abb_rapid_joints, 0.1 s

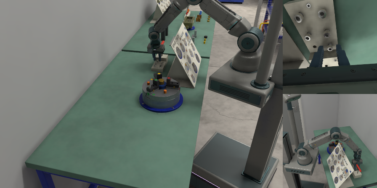R joints -8 52 6 89 -35 42 -71, 644 56 889, 10 -29 -95, 94 33 0, 29. Torso joints 595. Base. Camera -357 1366 1679, 56 -62 -55, -76 -65 -4
MoveAbsJ [-8.0,52.2,6.1,88.7,-34.7,42.2,-71.3], vmax, fine, tool0;
g_MoveTo 29.0;
Set_torso [594.5];
Set_base [0.0,0.0,0.0];

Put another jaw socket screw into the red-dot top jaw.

MoveAbsJ [-8.1,52.8,5.9,88.7,-34.9,41.6,-71.0], vmax, fine, tool0;
